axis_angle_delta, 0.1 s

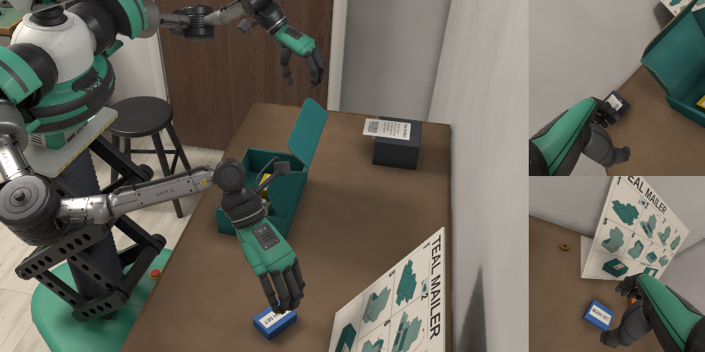R 664 -299 101, -2 -1 -100, 86 -50 -1, 75, tips 15 2 124, 21 91 125, 4 91 126, -13 91 122, -27 93 108. L 539 270 185, 13 -3 -99, -98 17 -14, 50, tips 15 -14 125, 21 -80 125, 4 -80 125, -13 -80 122, -27 -82 109. Base. Camera 870 -900 861, -27 73 -63, 94 33 -2

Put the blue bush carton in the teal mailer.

right position: 0.0 0.1 -3.1; rotation: -0.31 -0.95 0.05 0.5; thumb: 0.0 0.0 0.0; index: 0.0 0.0 0.0; middle: 0.0 0.0 0.0; ring: 0.0 0.0 0.0; little: 0.0 0.0 0.0
left position: 0.0 0.0 0.1; gripper: 5.0; thumb: 0.0 0.0 -0.1; index: 0.0 0.0 0.0; middle: 0.0 0.0 0.0; ring: 0.0 0.0 0.0; little: -0.1 0.0 0.0
base: 0.0 0.0 0.0
